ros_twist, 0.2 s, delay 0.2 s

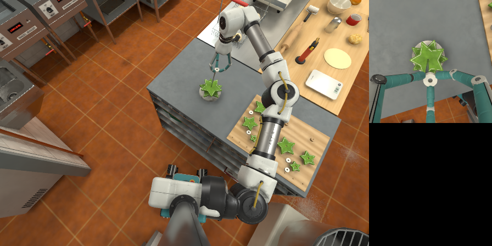R 684 -92 258, -1 0 -100, -98 -19 1, 22, tips 0 -17 199, 15 9 199, -15 9 199. Base. Camera 46 3 1025, 35 5 -93, 14 -99 0

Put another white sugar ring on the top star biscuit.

twist: {linear: {x: 0.003, y: 0.001, z: -0.002}, angular: {x: 0.00, y: 0.00, z: 0.00}}
gripper: {position: 0.007}
thumb: {thumb_x: 0.000, thumb_y: 0.000, thumb_z: 0.000}
index: {index_x: 0.000, index_y: 0.000, index_z: 0.000}
middle: {middle_x: 0.000, middle_y: 0.000, middle_z: 0.000}
cmd_vel: {linear: {x: 0.000, y: 0.000}, angular: {z: 0.00}}
